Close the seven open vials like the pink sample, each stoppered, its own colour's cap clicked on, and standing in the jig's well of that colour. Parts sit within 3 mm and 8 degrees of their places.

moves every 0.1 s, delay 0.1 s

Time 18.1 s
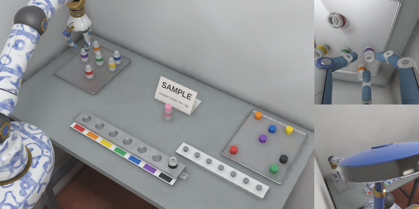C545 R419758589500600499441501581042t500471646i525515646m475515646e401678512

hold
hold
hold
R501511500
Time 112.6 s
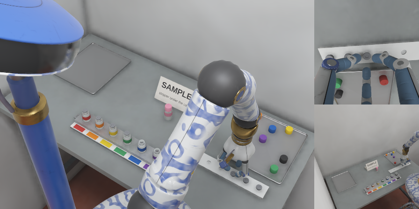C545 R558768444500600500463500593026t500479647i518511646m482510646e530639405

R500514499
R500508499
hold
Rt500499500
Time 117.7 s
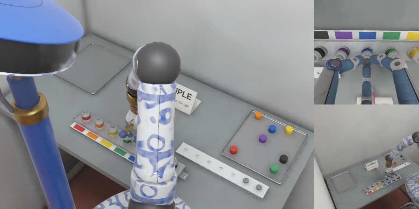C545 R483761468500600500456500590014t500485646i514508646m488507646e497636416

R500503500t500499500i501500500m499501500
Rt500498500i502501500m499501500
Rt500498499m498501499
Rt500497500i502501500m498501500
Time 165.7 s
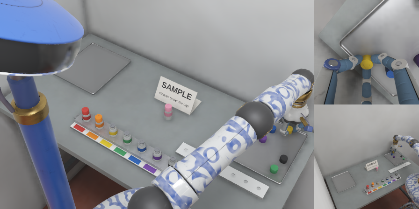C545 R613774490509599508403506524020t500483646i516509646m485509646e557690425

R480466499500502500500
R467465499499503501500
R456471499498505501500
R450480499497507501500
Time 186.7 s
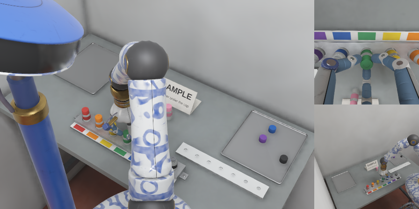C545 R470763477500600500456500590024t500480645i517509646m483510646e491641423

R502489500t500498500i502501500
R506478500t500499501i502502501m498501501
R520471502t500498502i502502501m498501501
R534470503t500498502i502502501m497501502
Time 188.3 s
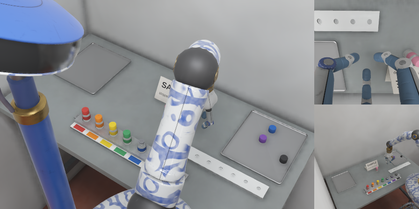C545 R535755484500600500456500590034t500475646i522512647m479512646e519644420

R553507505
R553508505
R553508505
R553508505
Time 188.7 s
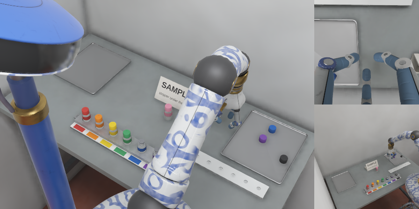C545 R558758486500600500456500590034t500475646i522512647m479512646e530652424

R552508505
R551508505
R550509506
R547510505
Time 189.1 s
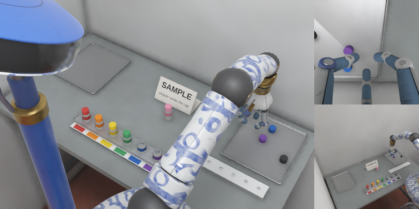C545 R578761488499600500456500590034t500475646i522512647m479512646e541665427

R537510504
R525509503
R512506502
hold
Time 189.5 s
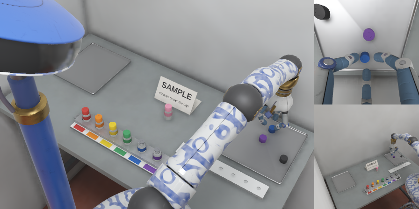C545 R597766491499600500456500590034t500475646i522512647m478512646e549680429

hold
hold
hold
hold
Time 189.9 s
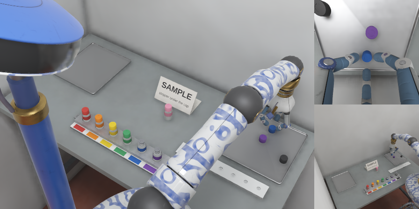C545 R598767491500600500456500590034t500475646i522512647m479512646e549680430

hold
R502508502
R503516504t500501500i499500500m501499500
R502519504t500503499i495497498m504497498
R501517502t500501500i499500500m501499500
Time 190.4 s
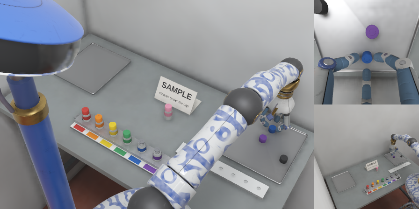C545 R599770492500600500456500590034t500475646i521512647m479512646e550684431

R500510500t500503499i495497498m505497498
Rt500500501i501501501m499501501
hold
Rt500500501i500500501m500500501
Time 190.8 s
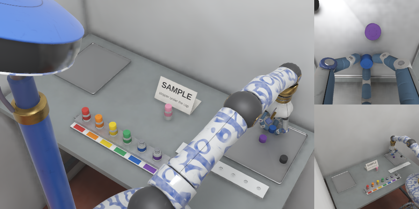C545 R599775492500600500456500590027t500477646i518510646m482510645e550687431

R500500500t500507500i497498500m506497500
Rt500505500m508495500
Rt500505500i496498500m504498500
Rt500502499i498499499m502499499
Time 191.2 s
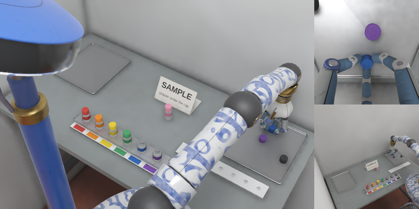C545 R599775492500600500456500590022t500481647i517510647m484509647e550687431

Rt500507497i491495496m508496496
Rt500512494i485492492m514492492
Rt500513494i484491491m516491491
Rt500510495i487492493m513492492
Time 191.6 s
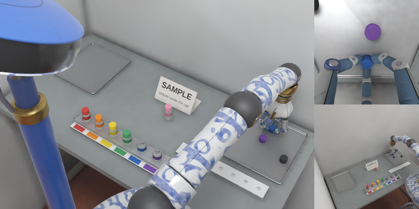C545 R599775492500600500456500590020t500482646i516510646m485509646e550687431

Rt500508496i490494495m510494494
hold
hold
R498488499
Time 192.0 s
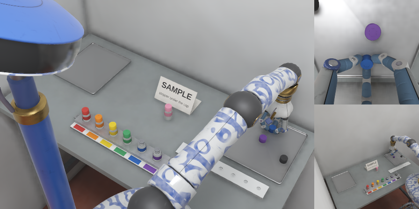C545 R599775492500600500456500590020t500482646i516509646m485509646e550687431

R494475498
R482466496499500501500
R469465494
R457471492498500501500t500509496i489493494m511493494
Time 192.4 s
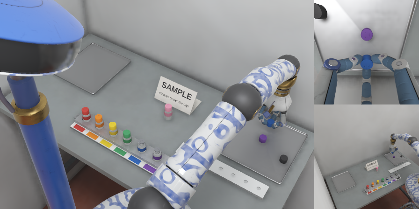C545 R594764491500600500456500590020t500482646i516509646m485509646e548678430

R450479490497500502500t500510495i487492493m513493493
R447487490497500503500t500512495i486492492m514492492
R446492489496500503500i485491492m515491492
R445495489496500503500
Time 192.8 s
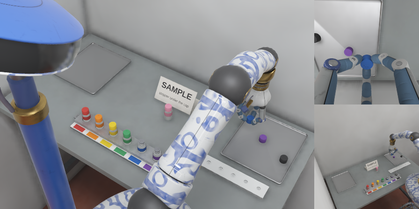C545 R575757487498600498456501590020t500482646i516509646m485509646e538660425

R444496490496500503500
R445497490496499503500
R445498490496499503500
R445498489496500503500
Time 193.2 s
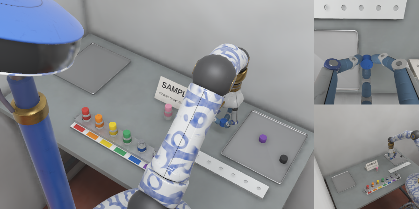C545 R552755482495600493456505589019t500482646i516509646m485508646e528650422

R445497489496500503500
R445497490496500503500
R445497490496500503500
R446497490496500503500
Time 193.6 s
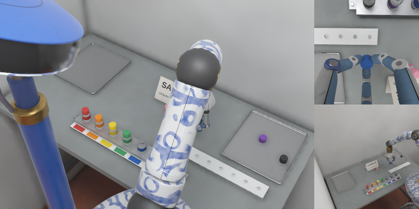C545 R526753477492599487455508589019t500482646i516509646m485508646e519644420

R446497490496500503500
R447498490496500503500
R448500490497500503500
R450502490497500503500
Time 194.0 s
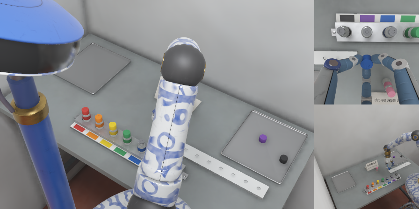C545 R502752472488598482455511589019t500482646i516509646m485508646e510640419

R453505490
R464510493498500502500
R477512496
R490509498
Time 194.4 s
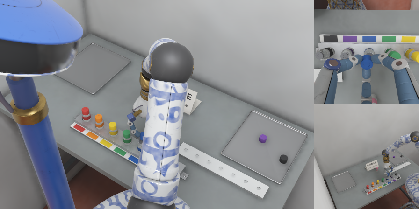C545 R484756468486597479455513588019t500482646i516509646m485508646e504640421

hold
R500500500
hold
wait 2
R503502504494500504500
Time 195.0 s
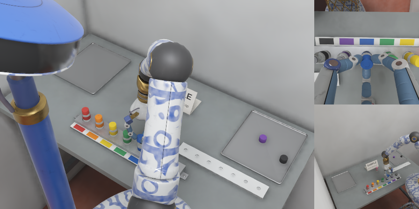C545 R483757468486597479455513588019t500482646i516509646m485508646e504641422

R505504507489500507500
R505505507490500507500
R503505503493500505500
R501504500
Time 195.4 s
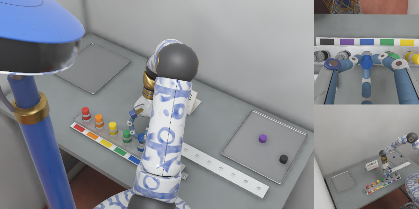C545 R484758470479592468454519586019t500482646i516509646m485508646e508647429

R500503501499500501500
R499502499
R499501497501500499500
R498501496507500495500
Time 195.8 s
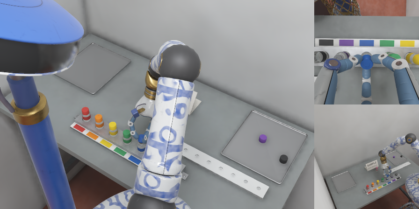C545 R484760470476591465453521586019t500482646i516509646m485508646e509650431

R498500496513500492500
R497500496515500490500
R498500496516500489500
R498501496517500488500
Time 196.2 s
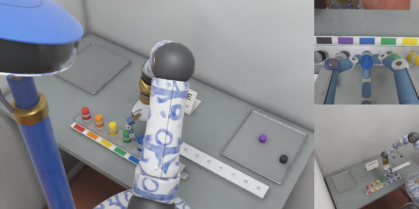C545 R484761469486597479455512588019t500482646i516509646m485508646e504643424

R498501496515500489500
R498500498509500493500
hold
R500500500501500500500
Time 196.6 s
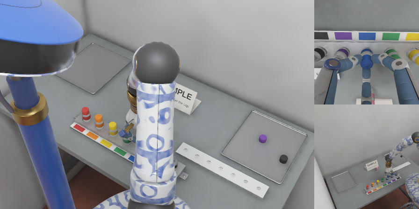C545 R483761468499600499455501590019t500482646i516509646m485508646e496637416

hold
hold
R500502500t500516492i482488489m519490489
R500505501t500526484i470482477m530483477
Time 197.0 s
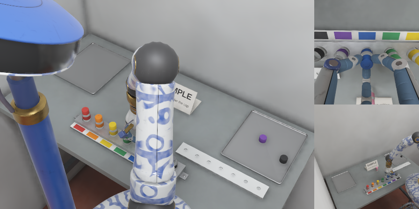C545 R483761468500600500456500590019t500482646i516509646m485508646e496636416

R500506501t500532478i463478467m537479467
R500506500t500527483i468481474m532482475
R500506499t500524486i470482478m529483479
R500507500t500527483i467480474m532481474
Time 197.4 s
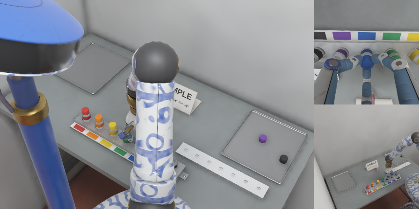C545 R483763468500600500456500590018t500484645i515509645m486509645e496637418

Rt500529480i464479469m535479469
Rt500531479i463478467m536478467
R500502500
R500499500
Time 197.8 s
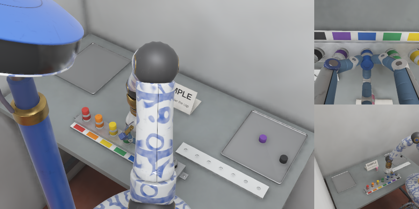C545 R483763468500600500456500590018t500484645i515509645m486509645e496637418

R500497500m537478467
R500495500
R500495500t500526484i467481474m532481474
Rt500522487i472484480m527484480
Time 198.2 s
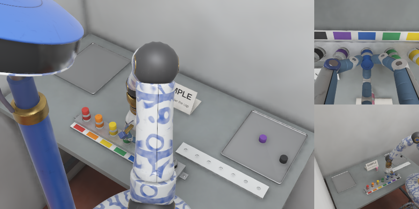C545 R483762468500600500456500590018t500484645i515509645m486509645e496637417

hold
hold
R501503500t500512495i485491492m515491492
R501505500t500501500i499500500m501500500
R500504500t500499500i501500500m499500500
